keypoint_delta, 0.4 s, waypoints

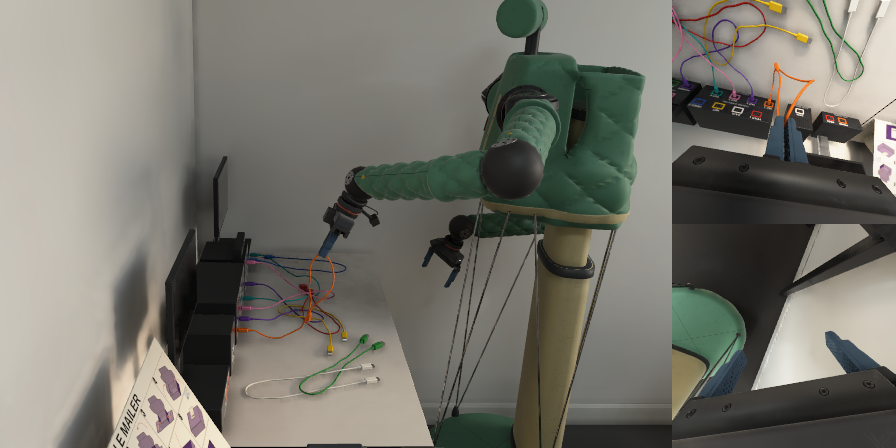R 404 894 2238, -31 93 19, -61 -35 72, 110. L -6 603 1634, -43 90 -3, 7 0 -100, 4. Base. Camera 889, 1 31 95, 100 -4 0

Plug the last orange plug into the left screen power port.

R500500501501499499500500498 L447540465514500467498500473 B500500500
